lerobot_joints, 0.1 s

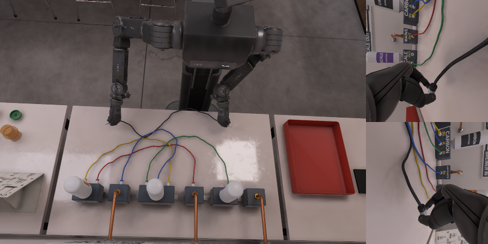R joints -53 37 12 101 -40 -10 36, 236 -487 61, 24 -57 -78, 92 40 0, 5, tips 13 27 104, 13 51 105, 6 38 53, -9 35 47, -18 35 43. L joints -37 18 -40 112 -66 -58 34, 218 140 60, 24 57 -79, -92 39 0, 5, tips 13 -26 104, 14 -49 106, 5 -38 53, -9 -36 47, -18 -35 43. Torso joints 870. Base. Camera 785 -166 1381, -40 5 -92, -2 100 6
{"right_j1.pos": -53.4, "right_j2.pos": 37.4, "right_j3.pos": 11.7, "right_j4.pos": 100.6, "right_j5.pos": -40.0, "right_j6.pos": -10.2, "right_j7.pos": 35.8, "right_grip.pos": 6, "right_thumb_x.pos": 12.7, "right_thumb_y.pos": 26.7, "right_thumb_z.pos": 104.2, "right_index_x.pos": 13.0, "right_index_y.pos": 50.6, "right_index_z.pos": 105.3, "right_middle_x.pos": 5.6, "right_middle_y.pos": 38.2, "right_middle_z.pos": 52.8, "right_ring_x.pos": -8.6, "right_ring_y.pos": 35.0, "right_ring_z.pos": 47.4, "right_little_x.pos": -18.0, "right_little_y.pos": 34.6, "right_little_z.pos": 43.2, "left_j1.pos": -37.0, "left_j2.pos": 17.9, "left_j3.pos": -40.5, "left_j4.pos": 111.8, "left_j5.pos": -66.2, "left_j6.pos": -58.0, "left_j7.pos": 33.8, "left_grip.pos": 7, "left_thumb_x.pos": 12.6, "left_thumb_y.pos": -25.6, "left_thumb_z.pos": 104.4, "left_index_x.pos": 13.9, "left_index_y.pos": -49.1, "left_index_z.pos": 105.8, "left_middle_x.pos": 5.4, "left_middle_y.pos": -37.9, "left_middle_z.pos": 53.2, "left_ring_x.pos": -8.8, "left_ring_y.pos": -35.5, "left_ring_z.pos": 46.9, "left_little_x.pos": -18.3, "left_little_y.pos": -35.0, "left_little_z.pos": 42.7, "t1.pos": 870.2, "forward.pos": 0.0, "left.pos": 0.0, "turn_left.pos": 0.0}

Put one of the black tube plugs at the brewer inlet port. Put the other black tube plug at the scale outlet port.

{"right_j1.pos": -51.1, "right_j2.pos": 40.2, "right_j3.pos": 3.3, "right_j4.pos": 106.0, "right_j5.pos": -42.0, "right_j6.pos": -15.0, "right_j7.pos": 34.9, "right_grip.pos": 0, "right_thumb_x.pos": 13.5, "right_thumb_y.pos": 35.9, "right_thumb_z.pos": 101.2, "right_index_x.pos": 14.1, "right_index_y.pos": 41.4, "right_index_z.pos": 102.4, "right_middle_x.pos": 5.6, "right_middle_y.pos": 38.2, "right_middle_z.pos": 52.7, "right_ring_x.pos": -8.8, "right_ring_y.pos": 34.9, "right_ring_z.pos": 47.4, "right_little_x.pos": -17.6, "right_little_y.pos": 34.7, "right_little_z.pos": 43.1, "left_j1.pos": -34.0, "left_j2.pos": 23.5, "left_j3.pos": -39.2, "left_j4.pos": 114.0, "left_j5.pos": -58.6, "left_j6.pos": -53.3, "left_j7.pos": 28.3, "left_grip.pos": 0, "left_thumb_x.pos": 13.7, "left_thumb_y.pos": -35.5, "left_thumb_z.pos": 101.5, "left_index_x.pos": 15.4, "left_index_y.pos": -39.3, "left_index_z.pos": 102.5, "left_middle_x.pos": 5.4, "left_middle_y.pos": -37.9, "left_middle_z.pos": 53.0, "left_ring_x.pos": -9.0, "left_ring_y.pos": -35.8, "left_ring_z.pos": 46.6, "left_little_x.pos": -18.0, "left_little_y.pos": -34.9, "left_little_z.pos": 42.7, "t1.pos": 869.7, "forward.pos": 0.0, "left.pos": 0.0, "turn_left.pos": 0.0}
